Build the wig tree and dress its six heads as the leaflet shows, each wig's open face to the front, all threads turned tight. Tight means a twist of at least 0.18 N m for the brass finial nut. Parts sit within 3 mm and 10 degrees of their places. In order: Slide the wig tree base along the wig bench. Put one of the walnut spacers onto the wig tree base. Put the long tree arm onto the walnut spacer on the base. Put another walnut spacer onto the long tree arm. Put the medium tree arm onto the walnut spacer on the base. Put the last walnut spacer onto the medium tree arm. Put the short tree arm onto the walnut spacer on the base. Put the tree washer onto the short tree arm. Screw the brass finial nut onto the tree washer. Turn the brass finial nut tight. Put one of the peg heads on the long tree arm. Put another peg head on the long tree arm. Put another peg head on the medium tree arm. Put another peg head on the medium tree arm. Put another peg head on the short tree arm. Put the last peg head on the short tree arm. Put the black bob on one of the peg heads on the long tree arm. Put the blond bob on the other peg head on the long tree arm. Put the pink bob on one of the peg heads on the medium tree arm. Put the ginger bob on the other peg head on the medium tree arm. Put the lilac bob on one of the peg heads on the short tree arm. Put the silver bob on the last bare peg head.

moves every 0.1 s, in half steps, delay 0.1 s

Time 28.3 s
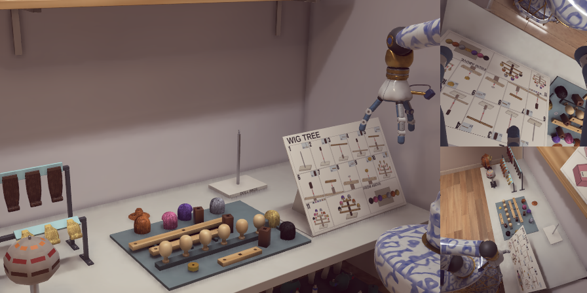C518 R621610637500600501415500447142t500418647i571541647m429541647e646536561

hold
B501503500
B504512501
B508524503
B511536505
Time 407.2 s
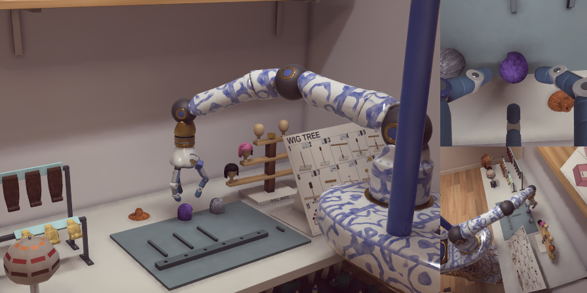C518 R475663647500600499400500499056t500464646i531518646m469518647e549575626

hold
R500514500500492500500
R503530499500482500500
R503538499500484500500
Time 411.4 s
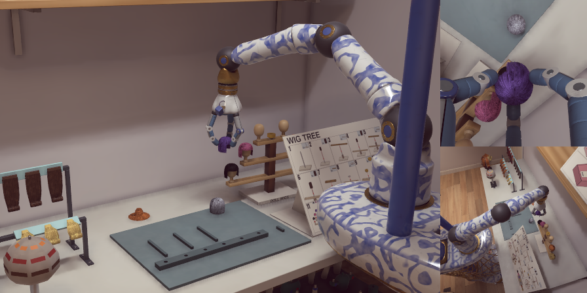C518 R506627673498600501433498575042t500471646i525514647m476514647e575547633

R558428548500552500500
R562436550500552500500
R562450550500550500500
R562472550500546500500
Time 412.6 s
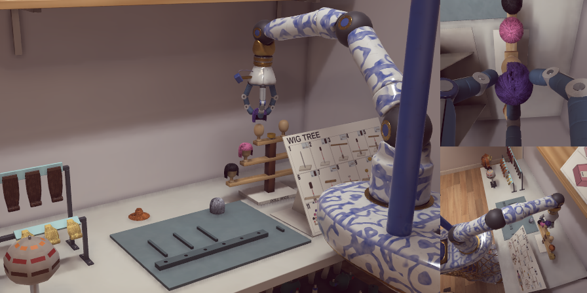C518 R532611694497600502497498600042t500471646i525514647m476514647e588540633

R500524494
R501532496
R501532498i493497498
R501532498
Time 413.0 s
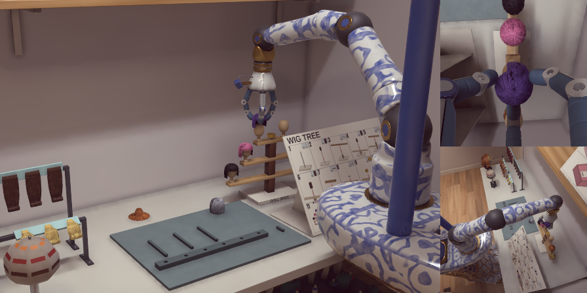C518 R532616694497600502497498600042t500471646i525514647m476514647e588541634

R500528500
R500522500
R500516500
hold
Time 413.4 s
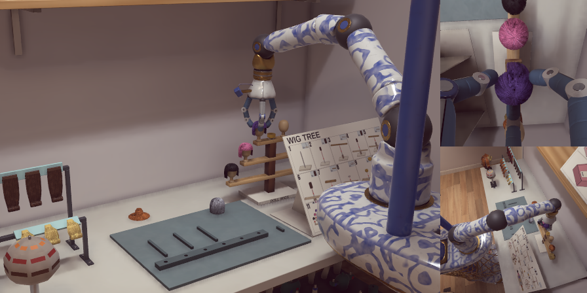C518 R532622694497600502497498600041t500471646i525514647m476514647e588542635

hold
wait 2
Rt500502500i497498499m504498499
Rt500501500i499500500m501500500
Rt500499500i501500500m499500500
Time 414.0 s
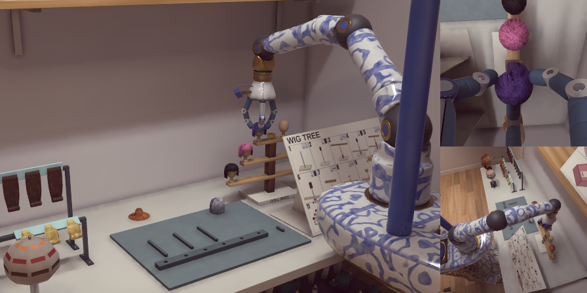C518 R532623694497600502497498600042t500471647i525514647m475514647e588542635

Rt500499500i501501500m498501500
Rt500498500i502501500
Rt500497500i502502500m498501500
Rt500495500i505503500m495503500
hold
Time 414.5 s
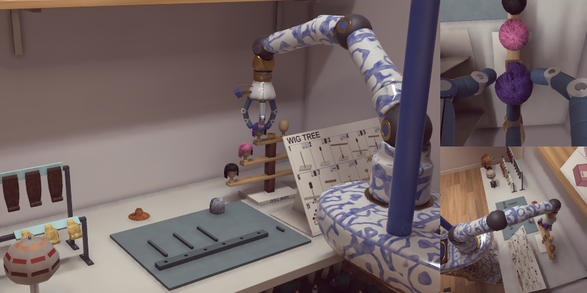C518 R532623694497600502497498600047t500468647i527516647m473515647e588542635

hold
hold
hold
hold
R500480500
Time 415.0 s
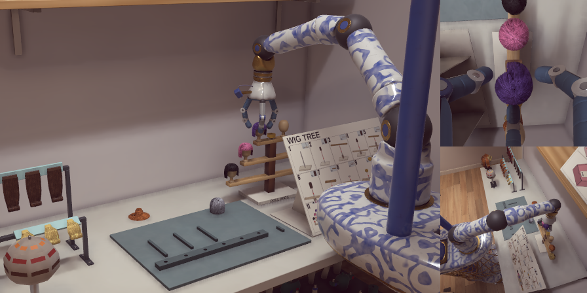C518 R532623694497600502497498600056t500464647i531518647m469518647e588542635

R497460497500504500500
R479450481498514499500
R461458461498524499500
R444486446498536499500
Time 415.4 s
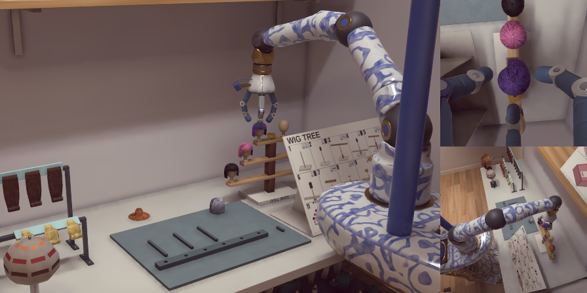C518 R531617693497600502499498600056t500464647i531518647m469518647e587540633

R435516436498544499500
R432538433498546499500e463500484
R435548436498548499500
R443560443497548501500
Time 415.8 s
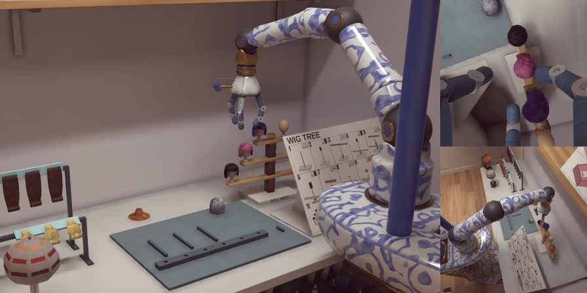C518 R517618679498600501531499595056t500464647i531518647m469518647e580538628

R450570451497548501500
R460580459500548500500
R466588465500548500500
R473596470498548499500
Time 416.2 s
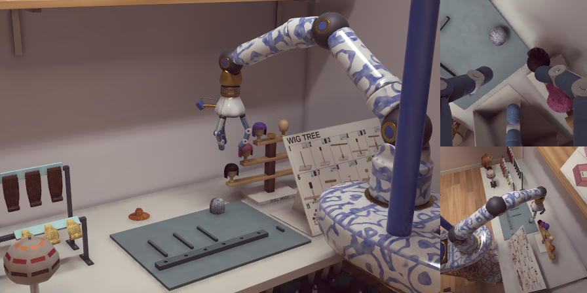C518 R506632668499600501562500578056t500464647i531518647m469518647e570541626

R477596476498548499500
R480590479500544500500e466542504
R483578483502536501500
R488560487500528500500
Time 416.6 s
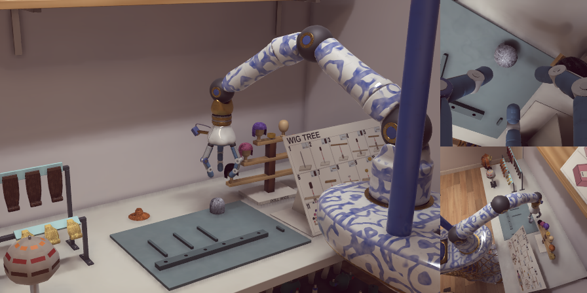C518 R501653662499600499585501552056t500464647i531518647m469518647e562550626

R491542490500520500500
R495522496500510500500
hold
hold
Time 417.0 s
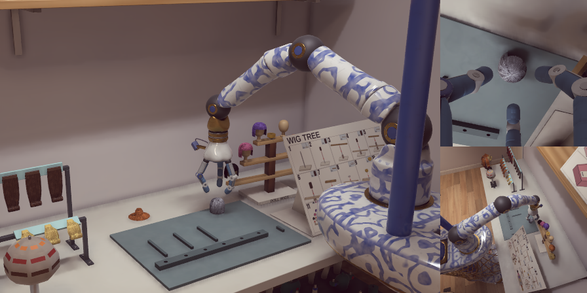C518 R499662660500600499592501538056t500464647i531518647m469518647e557556626

hold
R501516498500494500500
R500532496500490500500
R500540496500492500500
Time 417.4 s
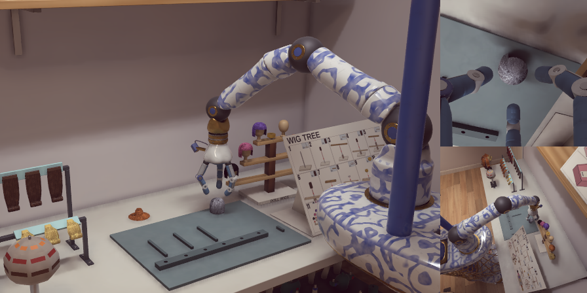C518 R499665660500600499591501541056t500464647i531518647m469518647e557556626

R501540498502494501500
R501538498
R501534498
R500518500
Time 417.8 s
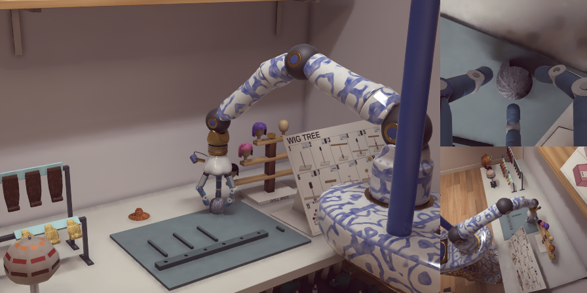C518 R498673659499600500590501544056t500464647i531518647m469518647e555561627

R502506501
hold
Rt500505500i495497500m505497500
hold
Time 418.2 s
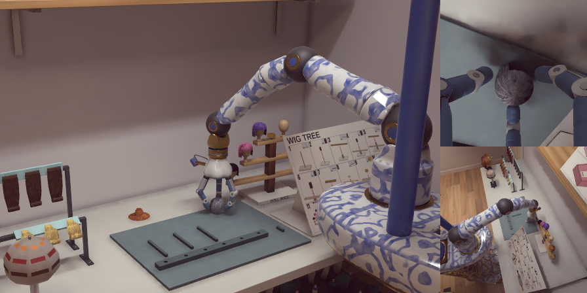C518 R499675660499600500590501544056t500464647i531518647m469518647e555563628

Rt500505500i495497500m505497500
Rt500505500i495497500m506497500
Rt500505500i495497500m506497500
Rt500501500i499499500
